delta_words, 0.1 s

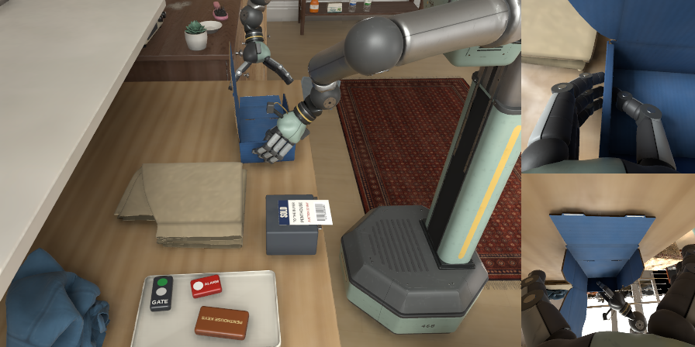R -8 660 1257, 12 80 -58, 98 -1 20, 126, tips 0 -99 128, 23 100 130, 0 100 130, -23 99 131. L -5 686 929, -70 71 -6, -7 2 100, 4, tips 0 10 143, 23 -12 146, 0 -11 145, -23 -11 145. Base. Camera 721, -1 64 77, 100 1 0

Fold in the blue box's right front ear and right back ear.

R right 0t500496496i500502498m500502498r500503497 L down 3 tipaway 0 close 4t500481489i500511495m500513494r500511495 B500500500
